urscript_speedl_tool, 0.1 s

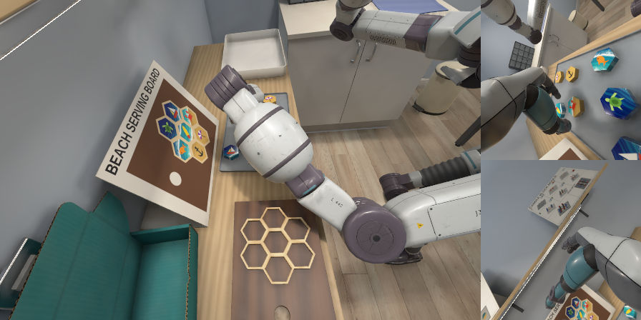R 104 82 706, -75 -3 -66, -65 -11 75, 119, tips 21 -14 152, 30 130 154, 6 130 155. L -50 505 605, -36 86 36, -71 0 -71, 39, tips 22 -17 153, 21 -99 155, 8 -54 93. Camera 571, -9 78 62, 99 11 0

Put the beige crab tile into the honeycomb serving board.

speedl(in_tool([0.000, -0.001, 0.001, 0.00, 0.00, 0.00]), a=5) # right
rq_move(0) # right
set_thumb([0.000, 0.000, 0.000]) # right
set_index([0.000, 0.000, 0.000]) # right
set_middle([0.000, 0.000, 0.000]) # right
speedl(in_tool([0.020, -0.004, 0.017, 0.00, 0.00, 0.00]), a=5) # left
rq_move(171) # left
set_thumb([0.000, 0.000, 0.000]) # left
set_index([0.000, 0.000, 0.000]) # left
set_middle([0.000, 0.000, 0.000]) # left
